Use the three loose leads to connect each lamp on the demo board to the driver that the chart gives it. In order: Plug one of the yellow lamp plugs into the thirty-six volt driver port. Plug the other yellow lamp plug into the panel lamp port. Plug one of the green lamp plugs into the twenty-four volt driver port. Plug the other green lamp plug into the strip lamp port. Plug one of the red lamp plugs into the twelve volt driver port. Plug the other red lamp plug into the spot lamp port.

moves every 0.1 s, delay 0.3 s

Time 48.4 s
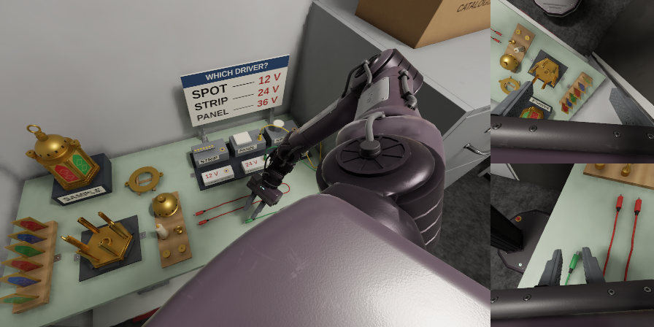C554 R506689335453576455431500572028e567566343 L394574263500600500436500423110e413497189 E450553

R500524498
R500523499
R501518498
R501511498
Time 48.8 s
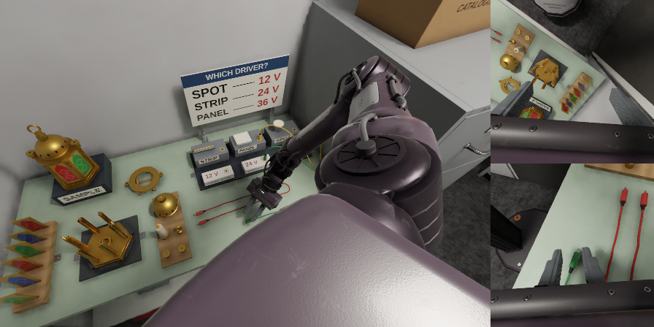C554 R506696334453575454431500572028e561572345 L394574263500600500436500423110e412497189 E450553

R500506499
R500503499
R500501499
hold
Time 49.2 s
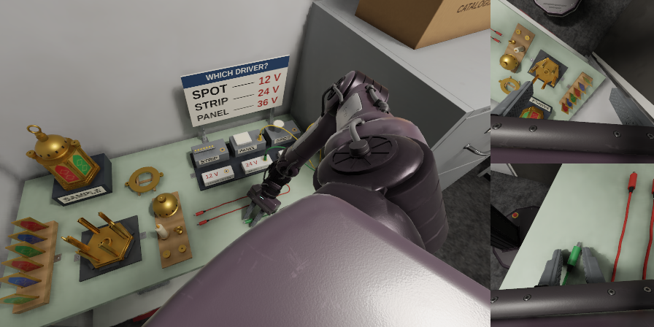C554 R507704334453576454431500572028e558577344 L394574263500600500436500423110e413497189 E450553

hold
R500501499500500500472
hold
hold
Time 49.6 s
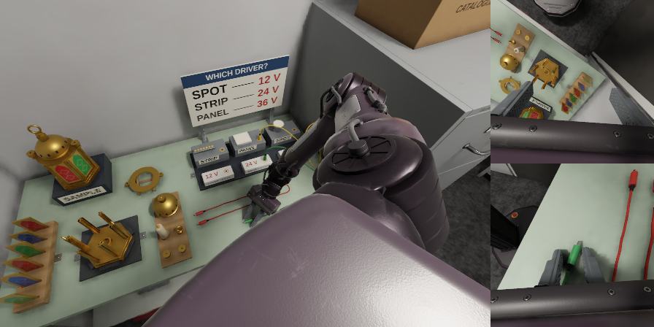C553 R506704335453575454431500572028e558577344 L394574263500600500436500423110e412497189 E450553

hold
hold
hold
hold
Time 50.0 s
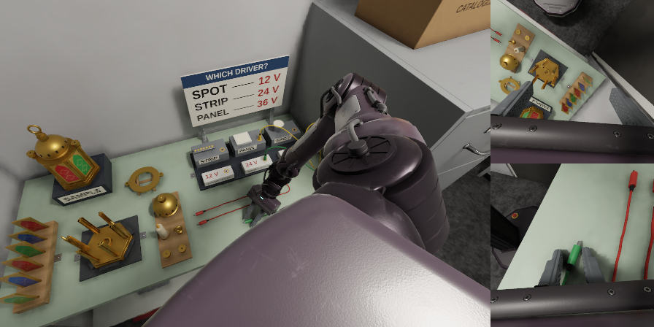C553 R506704335452575454431500572017e558577344 L394574263500600500436500423110e412497189 E450553

hold
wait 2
R500494498
R499485500502500499500
R497471506505500499500
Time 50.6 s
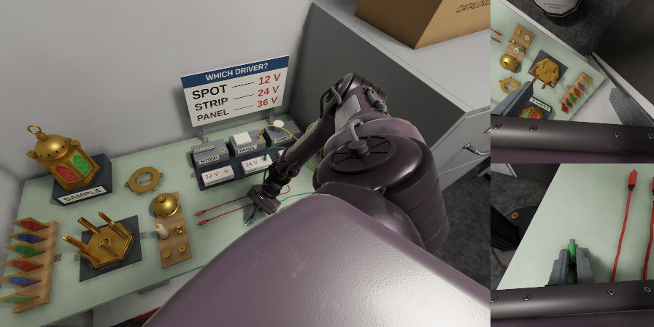C554 R506704335452575454431500572011e558577344 L394574263500600500436500423110e412497189 E450553

R496461511509499499500
R494461518516497497500
R491466524523495494500
R488473529526495492500
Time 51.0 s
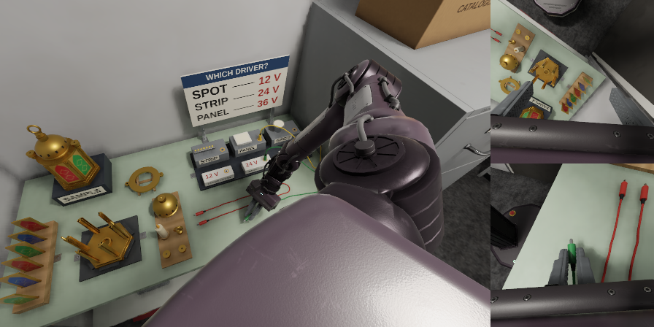C554 R505691338454581463430493571011e565567344 L394574263500600500436500423110e413497189 E450553

R487480532527495492500
R486486535527494490500
R486489537527494489500
R485493537526494488500
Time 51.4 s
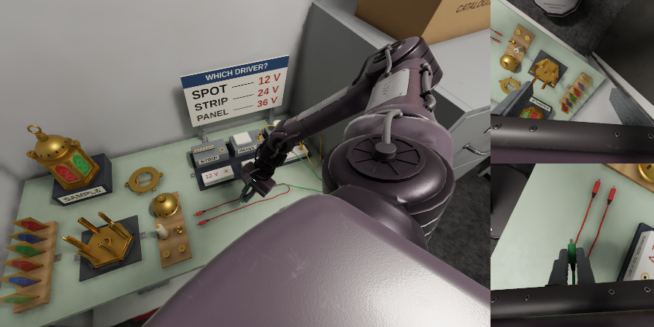C554 R500680352466594494423476559011e572559342 L394574263500600500436500423110e412497189 E450553

R486495537525494486500
R486497537525494485500e457504516
R485499537525494484500e450507515
R486500537524495483500e445512511
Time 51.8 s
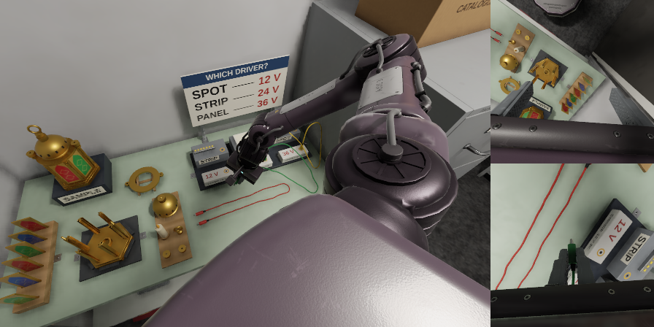C554 R494678369484594529413473541011e564560346 L394574263500600500436500423110e412497189 E450553

R486501537523495482500
R485500538522496481500
R485501538520497482500
R484502538515498486500
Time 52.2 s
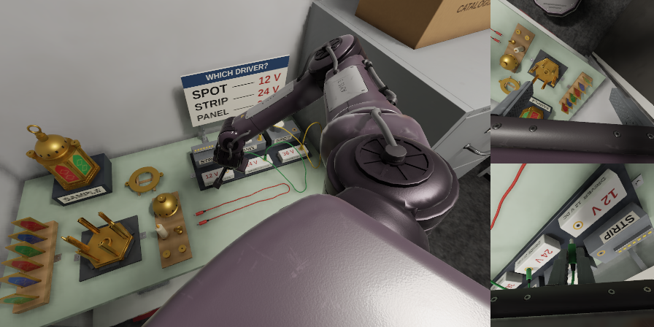C554 R488678386503580560404485525011e542564351 L394574263500600500436500423110e413497189 E450553

R485504537510499490500
R489506530505500495500
R492507521
R496506513500500500500
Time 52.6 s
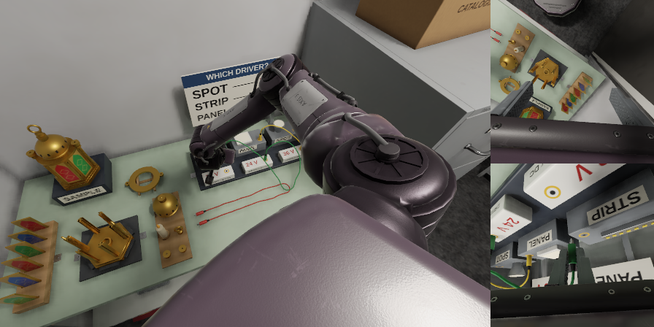C554 R482678402515566574402499521011e521572347 L394574263500600500436500423110e413497189 E450553

R498503506
R499501501
hold
hold
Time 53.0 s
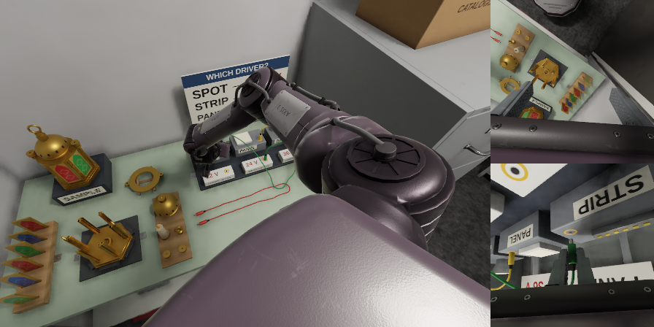C554 R479681409516564575402500521011e514575345 L394574263500600500436500423110e413497188 E450553

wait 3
R502498499
hold
hold
R501499498
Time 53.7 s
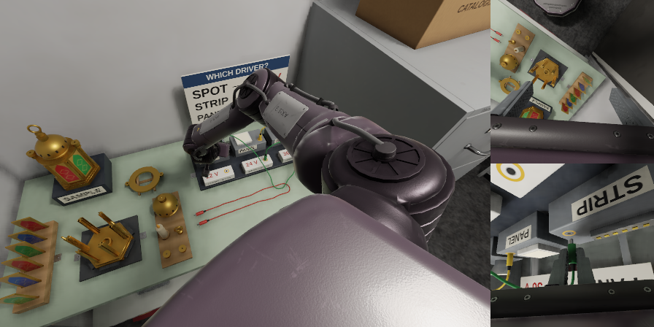C554 R479681409516565575402500521011e514575345 L394574263500600500436500423110e413497188 E450553

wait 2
R501500497
R501501496
R500504496
R500506498
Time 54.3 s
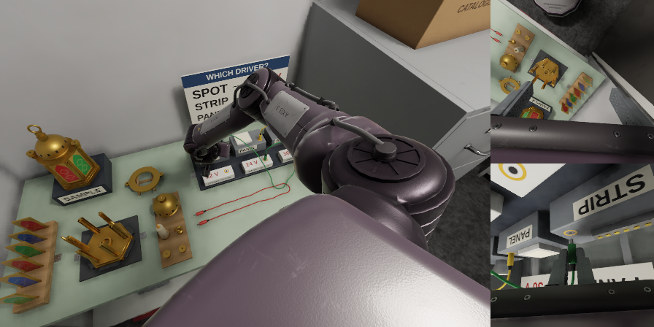C554 R479682409516565575402500521011e514575345 L394574263500600500436500423110e413497189 E450553

R501507499
R501507498
R501508498
R501509498
